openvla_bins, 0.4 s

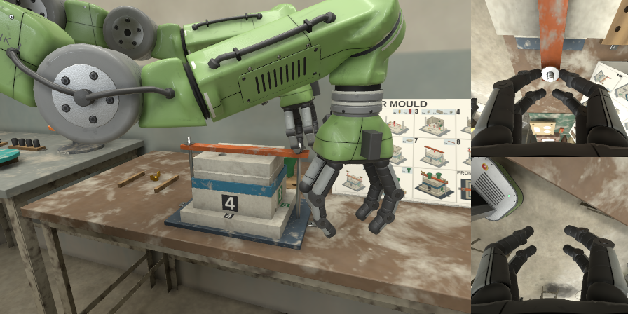R 157 87 410, 4 96 29, 100 -6 8, 48, tips 18 -32 147, 18 32 147, -18 31 147, -18 -31 147. L 161 -28 656, 24 95 21, 36 -28 89, 24, tips 18 21 146, 18 -19 146, -18 -13 144, -18 13 144. Base. Camera 371, -4 -96 -29

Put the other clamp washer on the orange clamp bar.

128 128 128 128 128 128 98 128 128 128 128 128 128 128 128 128 128 128 128 128 128 128 128 128 128 63 128 132 129 128 123 129 128 125 128 128 131 128 128 128 128
